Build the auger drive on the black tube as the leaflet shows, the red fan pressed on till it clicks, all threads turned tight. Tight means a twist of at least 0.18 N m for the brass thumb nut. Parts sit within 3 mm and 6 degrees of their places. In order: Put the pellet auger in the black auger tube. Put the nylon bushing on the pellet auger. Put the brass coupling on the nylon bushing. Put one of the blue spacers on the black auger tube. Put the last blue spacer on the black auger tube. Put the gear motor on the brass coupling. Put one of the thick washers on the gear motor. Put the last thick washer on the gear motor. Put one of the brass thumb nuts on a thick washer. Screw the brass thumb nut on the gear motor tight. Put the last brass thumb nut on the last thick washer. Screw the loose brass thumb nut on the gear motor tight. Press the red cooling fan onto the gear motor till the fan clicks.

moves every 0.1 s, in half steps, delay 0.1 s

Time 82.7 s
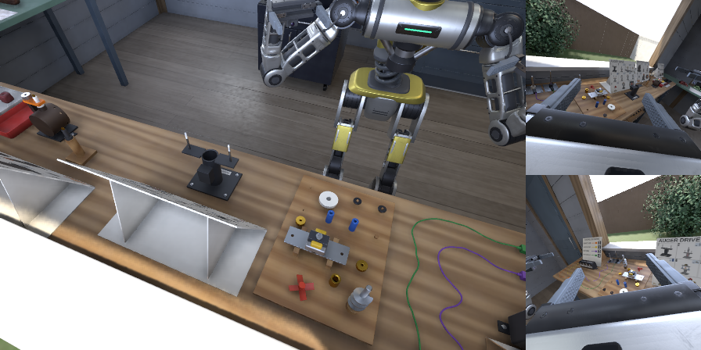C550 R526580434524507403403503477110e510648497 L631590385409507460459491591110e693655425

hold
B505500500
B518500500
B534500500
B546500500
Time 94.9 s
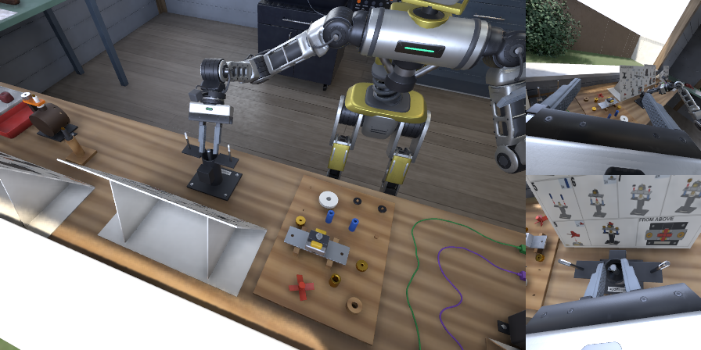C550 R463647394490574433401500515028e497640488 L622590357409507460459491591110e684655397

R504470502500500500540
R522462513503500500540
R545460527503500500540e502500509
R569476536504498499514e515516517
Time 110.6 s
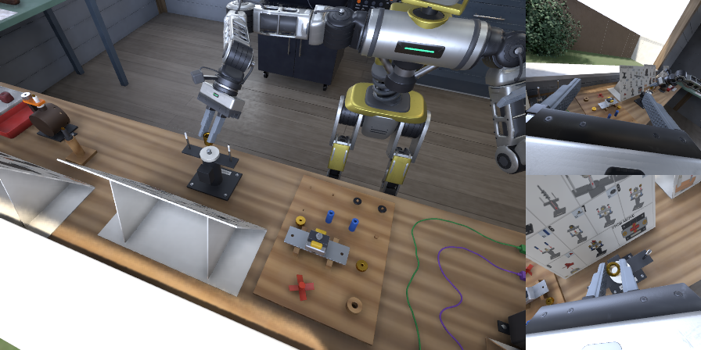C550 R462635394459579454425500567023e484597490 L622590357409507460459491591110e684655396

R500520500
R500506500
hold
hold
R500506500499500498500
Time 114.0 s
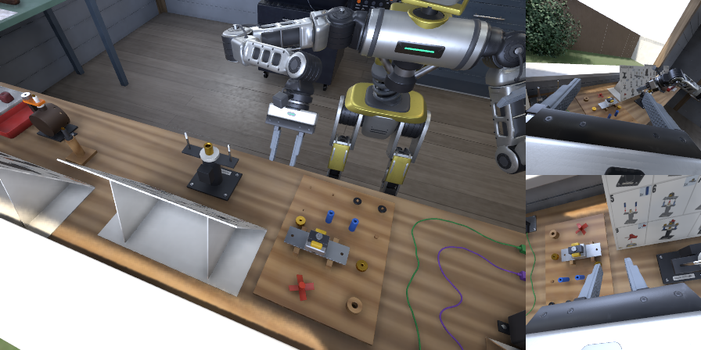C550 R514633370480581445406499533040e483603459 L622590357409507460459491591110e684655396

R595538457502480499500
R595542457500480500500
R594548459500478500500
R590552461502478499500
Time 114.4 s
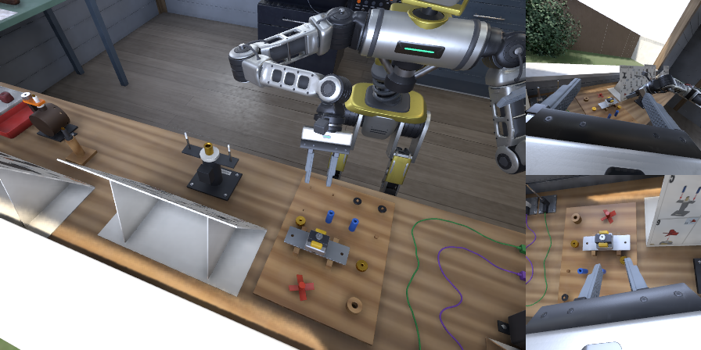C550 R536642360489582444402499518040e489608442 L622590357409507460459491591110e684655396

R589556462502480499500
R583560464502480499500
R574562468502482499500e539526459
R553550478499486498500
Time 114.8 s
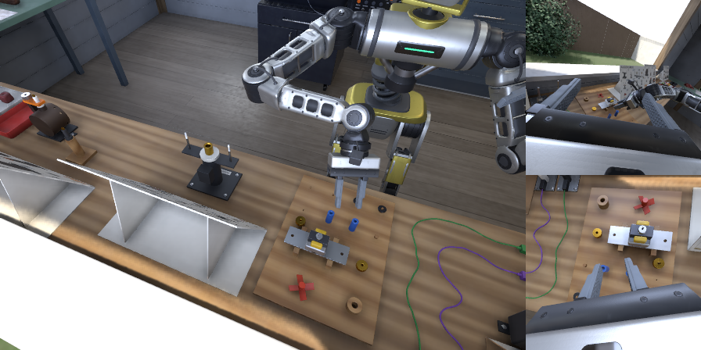C550 R555655352498583444400499502040e498615429 L622590356409507460459491591110e684655396

R533534488499490498500
R514516495
R503504498
hold
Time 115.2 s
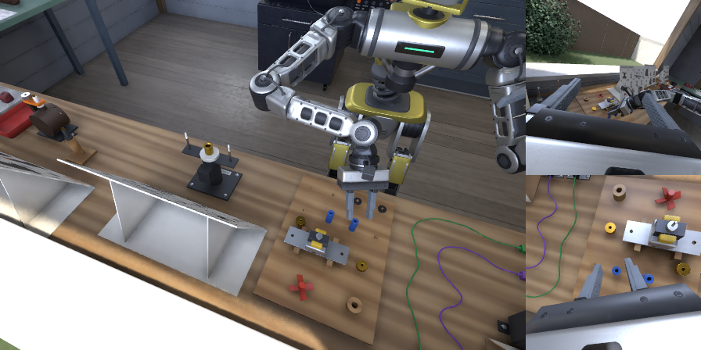C550 R561661349502583444400500496040e503619425 L622590357409507460459491591110e684655396

hold
R498510501
R497524502
R497536502
R498540501
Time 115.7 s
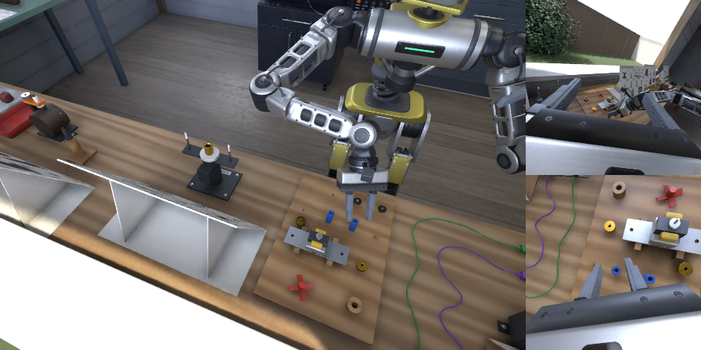C550 R561664350502583444400500496040e503620425 L622590357409507460459491591110e684655396

R500534500
R500522500
hold
R500502500
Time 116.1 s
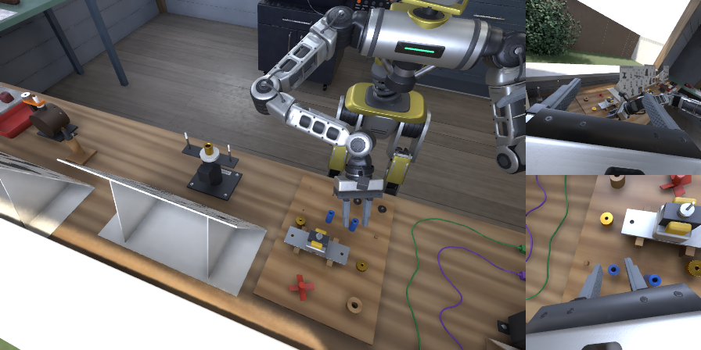C550 R561671350502583444400500496040e503623426 L622590356409507460459491591110e684655396

hold
R500500500500498500460
hold
hold
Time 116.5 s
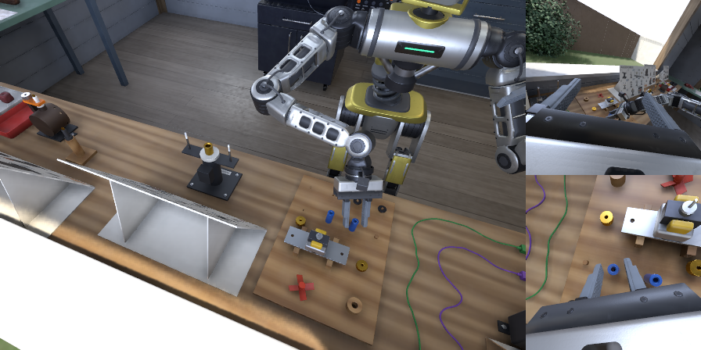C550 R561671350502583444400500496023e503624426 L622590357409507460459491591110e684655396

hold
R500492500
R499480498
R497460500500504500500
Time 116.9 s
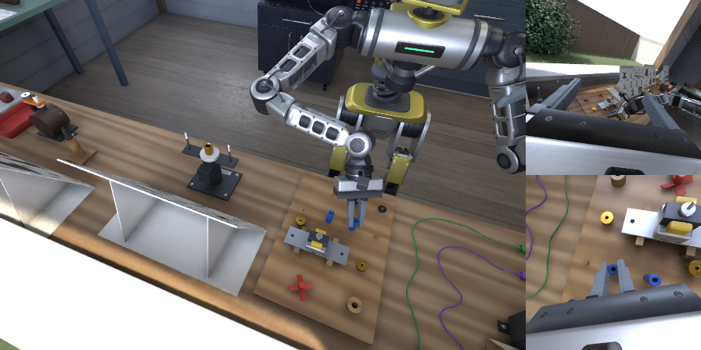C550 R561670350503583444400500496016e503623426 L622590356409507460459491591110e684655396

R496438501501510502500
R488422504501514502500
R480412510500516500500e488454494
R465410516500516500500
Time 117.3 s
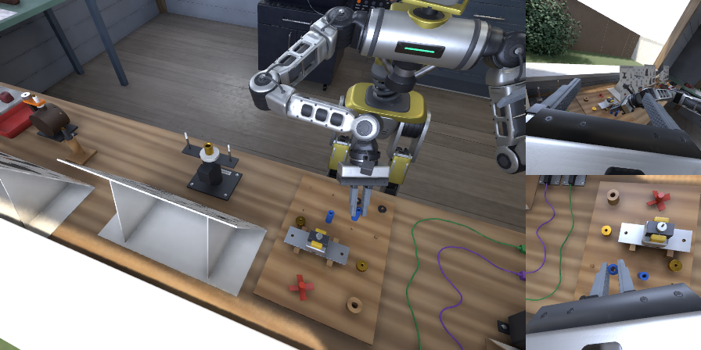C550 R559656350498583444400500504016e503618425 L622590356409507460459491591110e684655396

R451412521500518500500
R440424527500518500500
R430436529500518500500
R420446534500518500500
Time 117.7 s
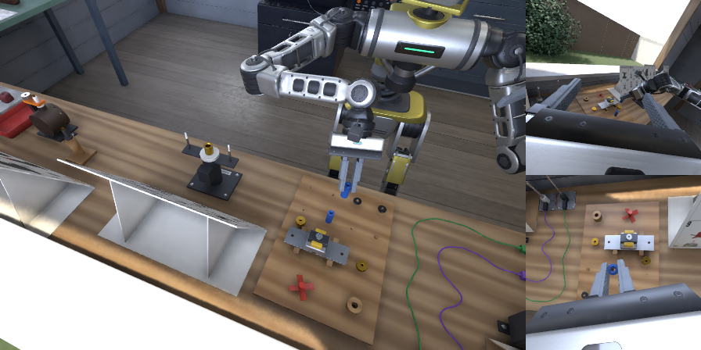C550 R547637356491583444401500517016e497609428 L622590357409507460459491591110e684655396

R416456537501518502500
R412464540501518502500
R408472540502518499500
R406478541502518499500
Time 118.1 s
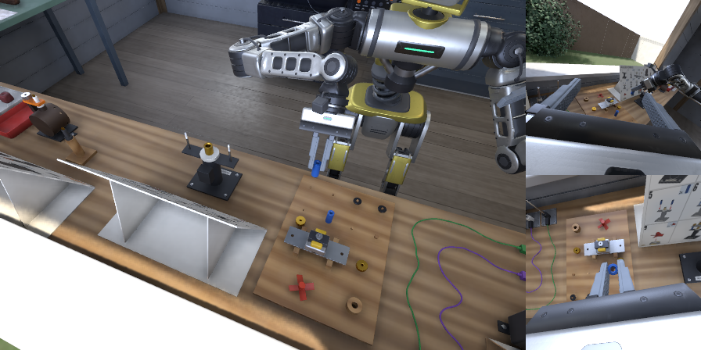C550 R528628364483583446405500530016e489604440 L622590356409507460459491591110e684655396

R406484541500518500500
R408488543500518500500
R408492543501518502500
R406496541501518502500e487486574
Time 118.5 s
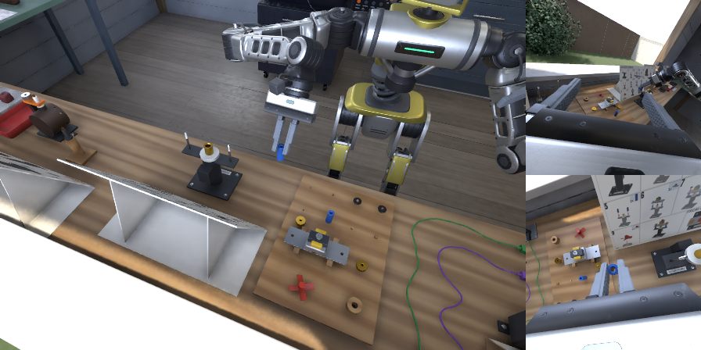C550 R507625374476583449410500543016e483602457 L622590357409507460459491591110e684655396

R405498543500518500500
R406502541500518500500
R411508541500516500500
R426508534500514500500
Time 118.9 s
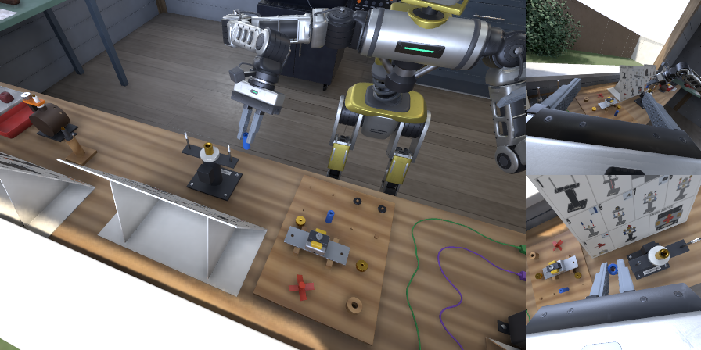C550 R487625383470583453416500555016e482599473 L622590357409507460459491591110e684655396

R451506524500510500500
R472504513
R488502504501502502500
hold
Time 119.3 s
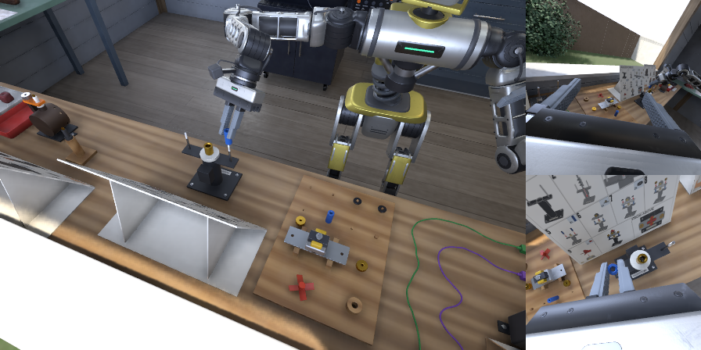C550 R477626388467583455420500560016e482598481 L622590357409507460459491591110e684655396

R502500499
hold
hold
R501506502497500500500
R501514502
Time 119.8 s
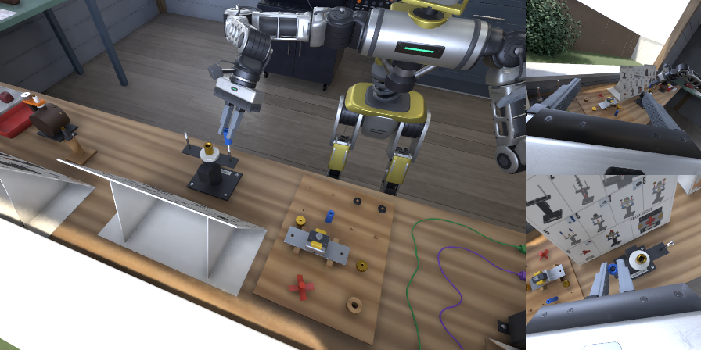C550 R477626388466583456420500560016e482599481 L622590357409507460459491591110e684655396

R501516502
R500516500
R500522500
R500532500
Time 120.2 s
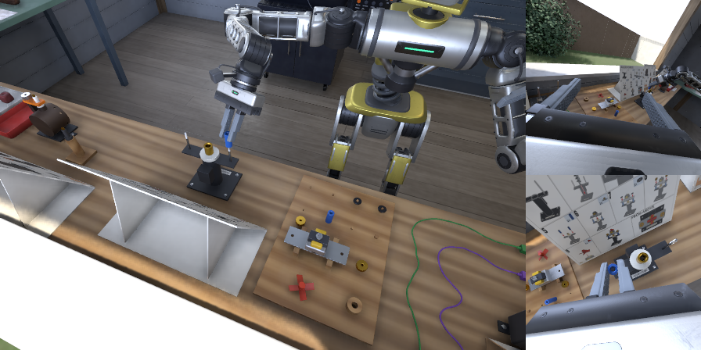C550 R477629388466583455420500560016e482599482 L622590356409507460459491591110e684655396

R500542500
R500550500
R500546500
R500534500
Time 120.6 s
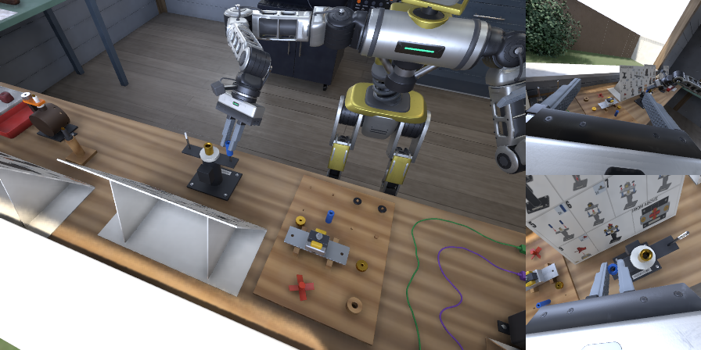C550 R477638388466583455420500560016e482600484 L622590357409507460459491591110e684655396

R500522500
R500514500
hold
R500502500
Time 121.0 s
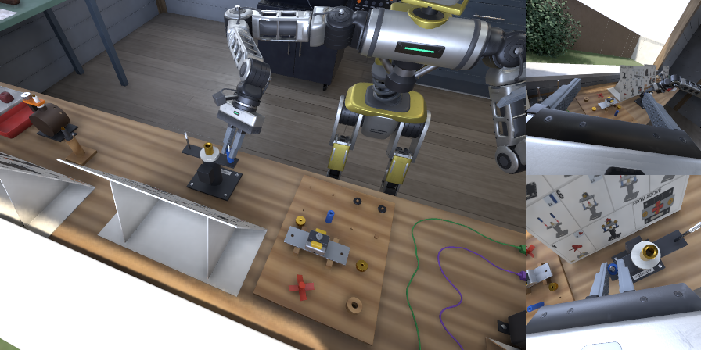C550 R477644388466583455420500560016e482600484 L622590357409507460459491591110e684655396

hold
hold
R500500500500500500514
hold
hold
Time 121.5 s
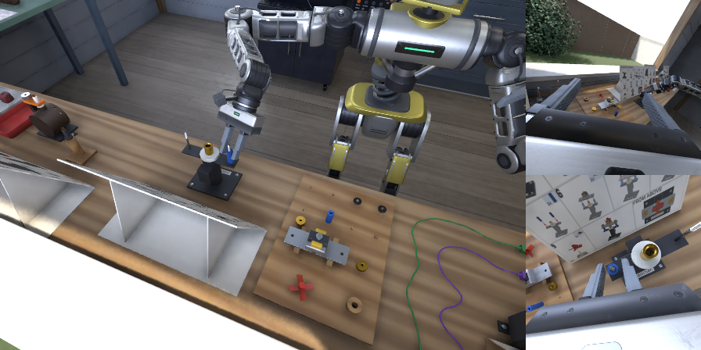C550 R477644388466583455420500560030e482600484 L622590357409507460459491591110e684655396

R500500500
R500492500
R500478500
R500456500
R500436500
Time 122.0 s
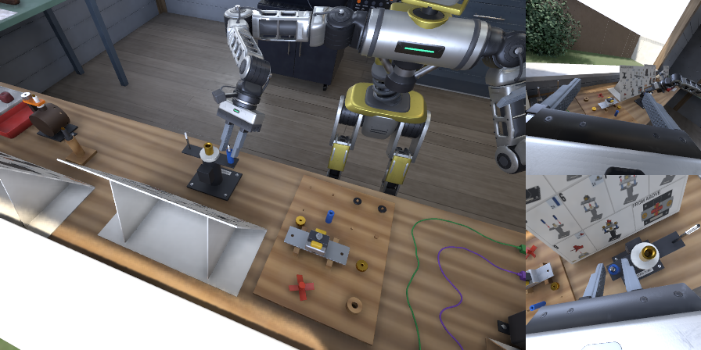C550 R477641388466583455420500560030e482600484 L622590357409507460459491591110e684655396

R518436491500496500510
R551456475500488500500
R576482464500482500500
R588508458502480499500e497508442
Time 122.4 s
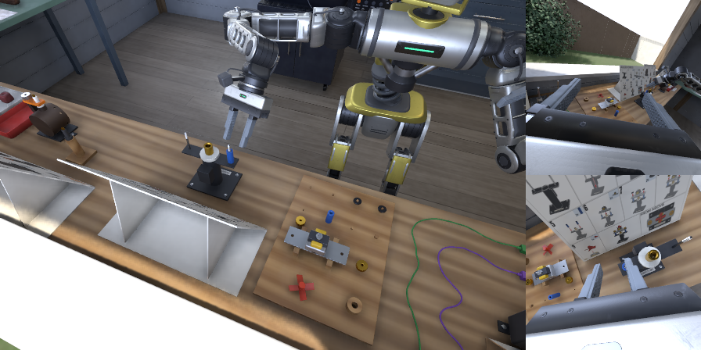C550 R484629384469582452416501555040e482600480 L622590357409507460459491591110e684655396

R592526457502480499500e501510437
R592532457501480502500e504516435
R592536457500480500500e509520431
R591540458500480500500
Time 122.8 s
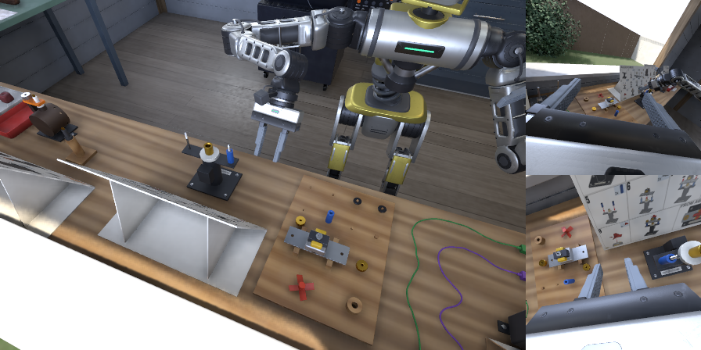C550 R505635375476583449409500542040e482602466 L622590357409507460459491591110e684655396

R589544459500480500500
R588546460500480500500
R585548460500480500500
R583552461502480499500
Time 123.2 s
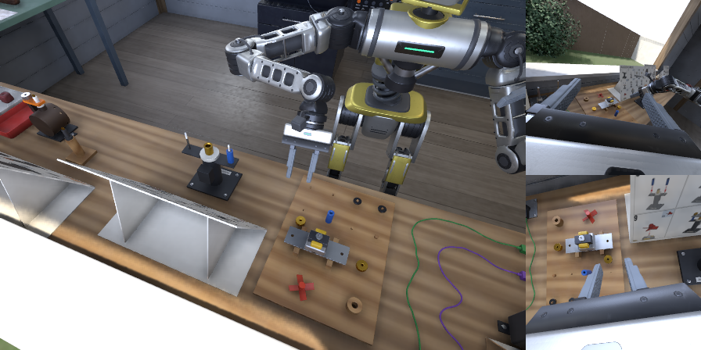C550 R524644366484583447404499527040e485608451 L622590357409507460459491591110e684655396

R582556462500480497500
R575560467499482498500e532528452
R560554473500484500500
R540540483500488500500
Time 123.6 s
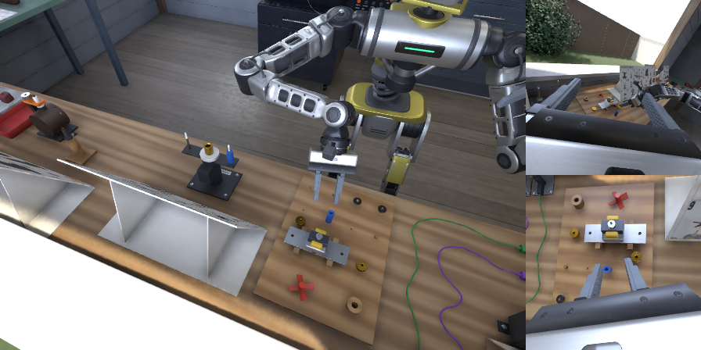C550 R542657358493584446401500513040e492615438 L622590356409507460459491591110e684655396

R521522492
R508508497
R502502499
hold
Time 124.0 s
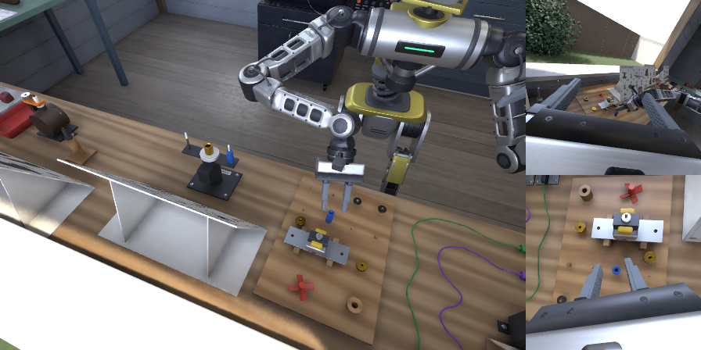C550 R546661356495584445400500510040e495618435 L622590357409507460459491591110e684655397

hold
R498510501500498500500
R497522502
R498534501
R500540500
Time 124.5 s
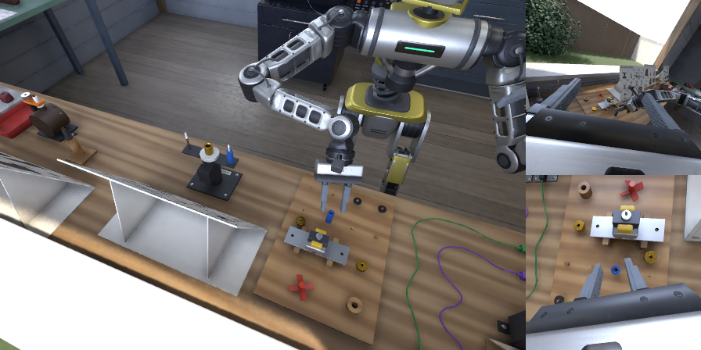C550 R545664356495584445400500509040e495619435 L622590357409507460459491591110e684655397

R500534500
R500524500
hold
hold
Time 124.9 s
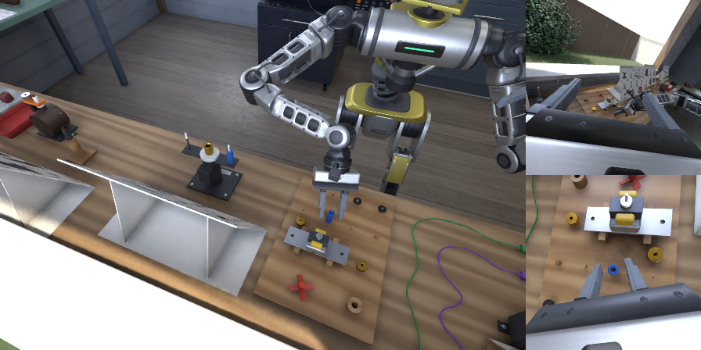C550 R545671356495584445400500509040e496623436 L622590357409507460459491591110e684655397

R500500500
R500500500498500501460
hold
hold
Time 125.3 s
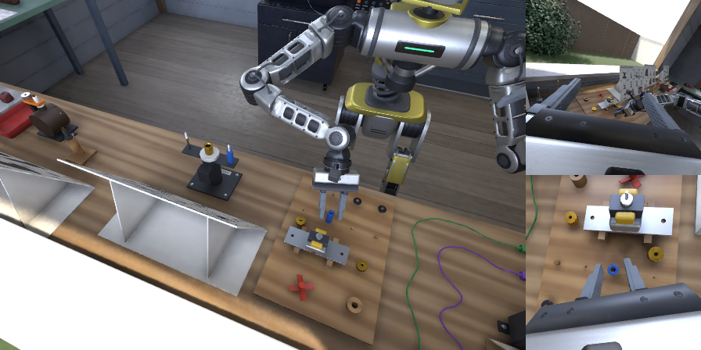C550 R545671356495583445400500509023e496623436 L622590357409507460459491591110e684655397

hold
R500492500
R500478500
R498458501500502500500
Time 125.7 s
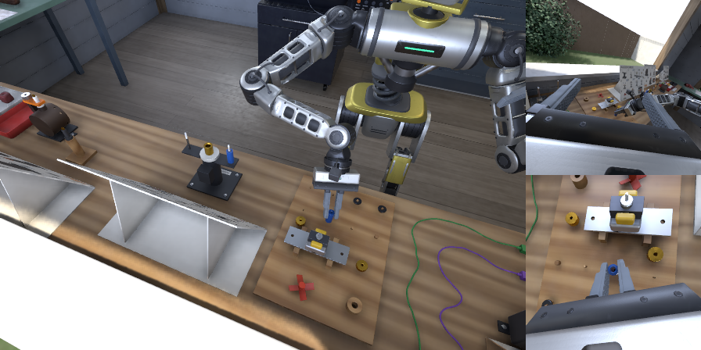C550 R546670356495583445400500509016e496623436 L622590356409507460459491591110e684655397

R494436502500508500500
R485418506500514500500
R474408512502516499500e486454498
R460408517502516499500e480450510
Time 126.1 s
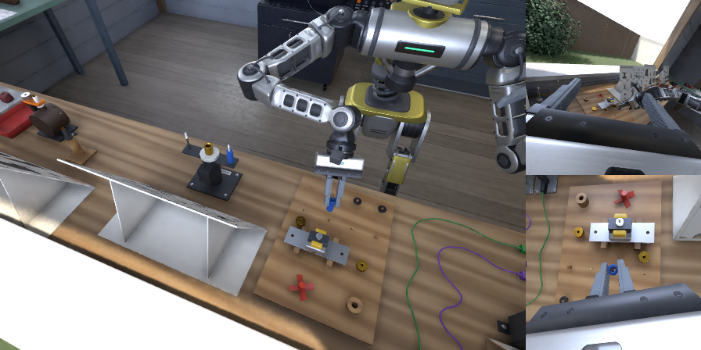C550 R543655357491583445401500516016e495618435 L622590356409507460459491591110e684655397

R445416523500516500500
R433428527500516500500
R424438531500518500500
R417448536501518502500
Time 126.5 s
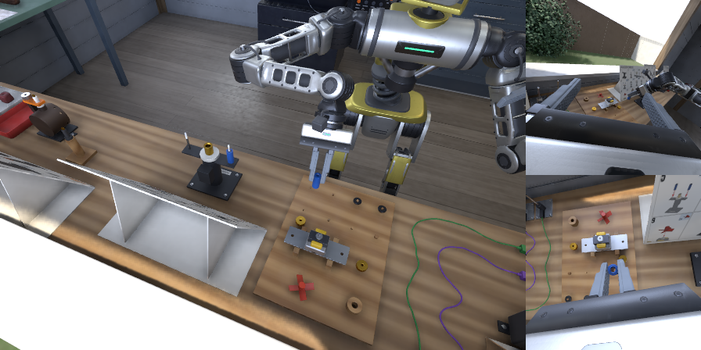C550 R530637363485583447404500528016e489608441 L622590357409507460459491591110e684655396

R411456538501518502500
R407466539500516500500
R404472541500516500500
R405478543500518500500
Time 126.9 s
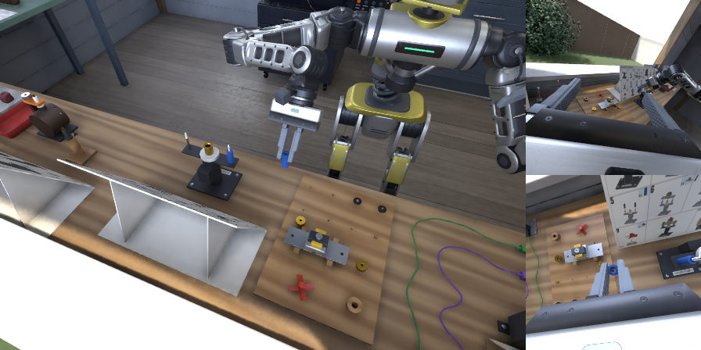C550 R510628372478583449408500540016e484603455 L622590356409507460459491591110e684655396

R405482543500518500500
R404486541500518500500
R404490541501518502500
R402494542501516502500
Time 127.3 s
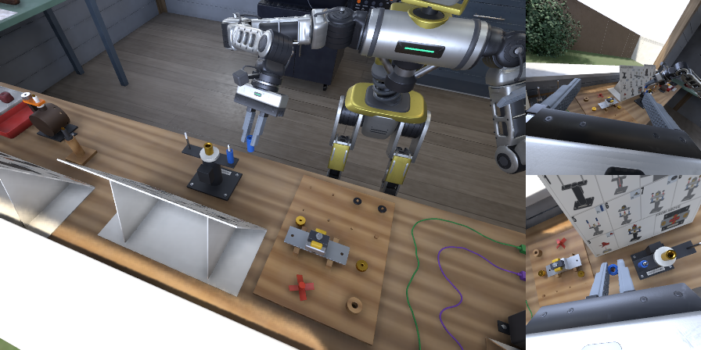C550 R489624381471583453415500553016e482600470 L622590357409507460459491591110e684655396

R403496544500516500500
R403498544500518500500
R403502544500518500500
R405506543500518500500
